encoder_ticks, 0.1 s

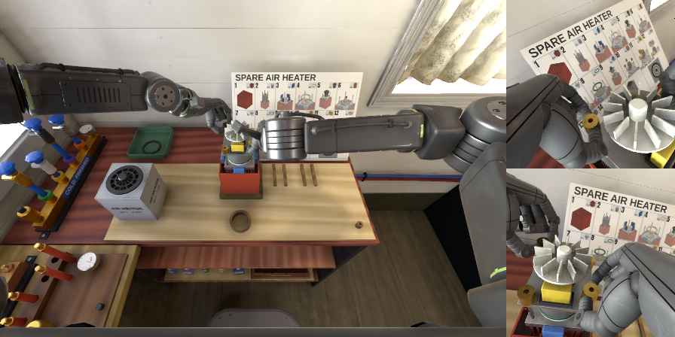R joints 87 31 -98 119 37 -74 125, 510 6 1025, 15 45 -88, 95 -30 1, 6, tips 15 26 90, 15 51 92, 6 37 53, -9 35 47, -18 36 43. L joints 107 38 -125 94 113 -20 27, 576 71 1024, -17 -43 -89, -92 39 -1, 6, tips 15 -26 90, 15 -51 92, 5 -38 52, -9 -35 47, -18 -35 43. Torso joints 770. Base. Head 0 53. Camera 129 0 1432, 60 0 -80, 0 -100 0
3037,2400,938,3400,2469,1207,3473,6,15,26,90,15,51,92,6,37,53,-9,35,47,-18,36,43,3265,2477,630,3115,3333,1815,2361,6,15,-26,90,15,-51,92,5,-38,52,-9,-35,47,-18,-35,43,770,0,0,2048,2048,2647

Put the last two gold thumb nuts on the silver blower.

3045,2397,925,3400,2464,1212,3475,0,16,37,85,17,40,86,6,37,53,-9,35,47,-18,36,42,3263,2477,631,3114,3333,1815,2358,0,16,-37,85,17,-40,86,5,-38,52,-9,-35,47,-18,-35,42,769,0,0,2048,2048,2647
